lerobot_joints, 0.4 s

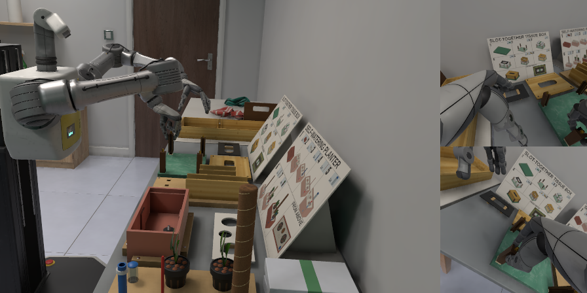R joints 105 9 -79 94 -113 95 -69, 460 197 94, 0 0 -100, 100 -9 0, 5, tips 16 35 134, 17 65 135, 7 49 68, -11 47 60. L joints 56 102 -60 108 -58 37 -165, 548 339 184, -4 -50 -87, -100 7 0, 104, tips 9 10 133, 25 -112 135, 7 -113 135, -11 -113 131. Torso joints 571. Base. Camera 536 -1301 539, 8 95 -30, 100 -7 5
{"right_j1.pos": 105.4, "right_j2.pos": 8.8, "right_j3.pos": -78.6, "right_j4.pos": 93.6, "right_j5.pos": -113.1, "right_j6.pos": 94.6, "right_j7.pos": -68.6, "right_grip.pos": 5, "right_thumb_x.pos": 16.0, "right_thumb_y.pos": 35.2, "right_thumb_z.pos": 133.9, "right_index_x.pos": 16.8, "right_index_y.pos": 64.6, "right_index_z.pos": 135.2, "right_middle_x.pos": 7.0, "right_middle_y.pos": 48.5, "right_middle_z.pos": 67.7, "right_ring_x.pos": -10.9, "right_ring_y.pos": 46.9, "right_ring_z.pos": 60.1, "left_j1.pos": 55.9, "left_j2.pos": 102.4, "left_j3.pos": -60.2, "left_j4.pos": 108.3, "left_j5.pos": -57.6, "left_j6.pos": 37.2, "left_j7.pos": -164.5, "left_grip.pos": 100, "left_thumb_x.pos": 8.8, "left_thumb_y.pos": 10.0, "left_thumb_z.pos": 133.1, "left_index_x.pos": 24.9, "left_index_y.pos": -112.4, "left_index_z.pos": 134.9, "left_middle_x.pos": 6.5, "left_middle_y.pos": -112.6, "left_middle_z.pos": 135.3, "left_ring_x.pos": -11.3, "left_ring_y.pos": -113.2, "left_ring_z.pos": 131.3, "t1.pos": 571.0, "forward.pos": 0.0, "left.pos": 0.0, "turn_left.pos": 0.0}

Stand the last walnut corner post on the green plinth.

{"right_j1.pos": 104.9, "right_j2.pos": 8.3, "right_j3.pos": -79.2, "right_j4.pos": 93.4, "right_j5.pos": -113.7, "right_j6.pos": 94.2, "right_j7.pos": -68.2, "right_grip.pos": 0, "right_thumb_x.pos": 17.8, "right_thumb_y.pos": 55.2, "right_thumb_z.pos": 126.4, "right_index_x.pos": 20.1, "right_index_y.pos": 45.3, "right_index_z.pos": 127.7, "right_middle_x.pos": 6.9, "right_middle_y.pos": 48.3, "right_middle_z.pos": 67.4, "right_ring_x.pos": -10.9, "right_ring_y.pos": 47.0, "right_ring_z.pos": 60.2, "left_j1.pos": 55.9, "left_j2.pos": 102.4, "left_j3.pos": -60.2, "left_j4.pos": 108.3, "left_j5.pos": -57.6, "left_j6.pos": 37.2, "left_j7.pos": -164.5, "left_grip.pos": 100, "left_thumb_x.pos": 8.8, "left_thumb_y.pos": 9.9, "left_thumb_z.pos": 133.1, "left_index_x.pos": 24.9, "left_index_y.pos": -112.5, "left_index_z.pos": 134.8, "left_middle_x.pos": 6.5, "left_middle_y.pos": -112.6, "left_middle_z.pos": 135.3, "left_ring_x.pos": -11.3, "left_ring_y.pos": -113.3, "left_ring_z.pos": 131.3, "t1.pos": 571.0, "forward.pos": 0.0, "left.pos": 0.0, "turn_left.pos": 0.0}
